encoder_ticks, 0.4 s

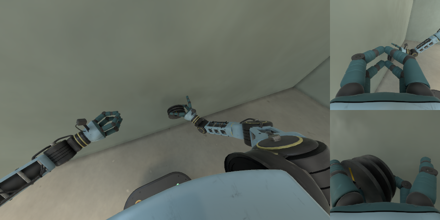R joints 25 49 -74 62 60 58 83, 554 -312 461, 92 37 13, 35 -92 18, 112, tips 19 -93 115, 19 80 125, -19 4 128, -19 -30 131. L joints 45 66 -77 115 15 20 134, 463 61 645, 40 -91 -5, -91 -41 1, 0, tips 19 5 130, 19 -8 130, -19 -7 130, -19 6 130. Torso joints 364. Base. Head -22 52. Camera 127 -32 1056, 56 -23 -79, -38 -93 0
2328,2606,1210,2748,2733,2704,2990,112,19,-93,115,19,80,125,-19,4,128,-19,-30,131,2563,2797,1177,3362,2221,2276,3570,0,19,5,130,19,-8,130,-19,-7,130,-19,6,130,364,0,0,2048,1796,2639

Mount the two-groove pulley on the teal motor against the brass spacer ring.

2327,2618,1214,2776,2746,2690,3001,112,19,-92,115,19,80,125,-19,-3,124,-19,-23,131,2562,2802,1177,3368,2221,2273,3571,0,19,4,129,19,-4,129,-19,-3,129,-19,4,129,365,0,0,2048,1796,2639
